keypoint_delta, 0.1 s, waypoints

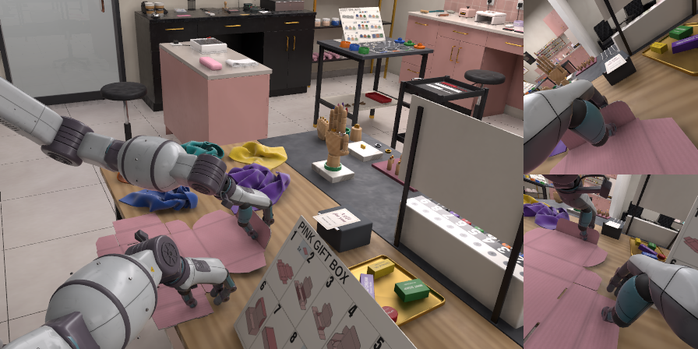R -114 769 905, -6 96 27, 90 -7 43, 34, tips 22 31 153, 30 86 154, 6 86 154. L 7 754 1163, 9 99 6, -85 11 -52, 0, tips 22 -51 150, 30 -70 152, 6 -72 152. Base. Camera 794, 1 44 90, 100 -3 0

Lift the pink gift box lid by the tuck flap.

R498511499496500498508498503t496493501 L489503493514499510513496510t504475488i500516494m501508497 B500500500
